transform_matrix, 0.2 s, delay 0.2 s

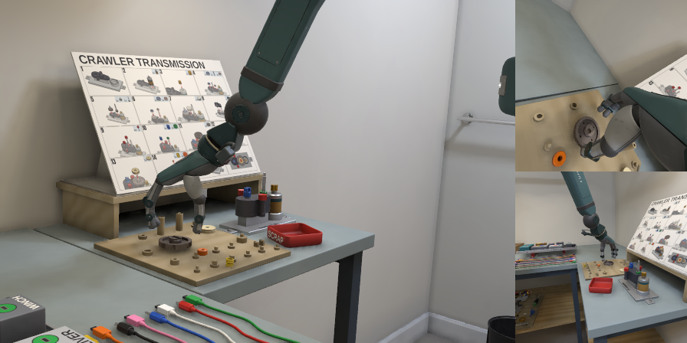R 669 121 55, 2 0 -100, 98 17 2, 66, tips 15 6 125, 23 88 126, 7 87 125. Base. Camera 125 1036 336, 39 -91 -17, -92 -40 5
matrix: -0.171 0.985 0.020 0.669 0.985 0.171 0.002 0.121 -0.001 0.020 -1.000 0.055; gripper: 0.066; thumb: 0.015 0.006 0.125; index: 0.023 0.088 0.126; middle: 0.007 0.087 0.125
base: 0.000 0.000 0.000

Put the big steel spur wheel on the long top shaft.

matrix: -0.171 0.985 0.020 0.669 0.985 0.171 0.002 0.122 -0.001 0.020 -1.000 0.044; gripper: 0.067; thumb: 0.016 0.006 0.125; middle: 0.007 0.088 0.125
